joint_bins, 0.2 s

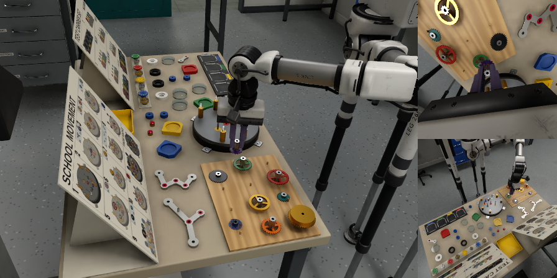R joints -78 103 90 118 78 83 -112, 646 132 102, 0 0 -100, 95 -30 0, 12. Torso joints 656. Base. Camera 926 861 702, -21 -76 -61, -97 24 4

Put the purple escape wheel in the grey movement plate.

137 133 122 144 123 127 103 1 128 128 128 128
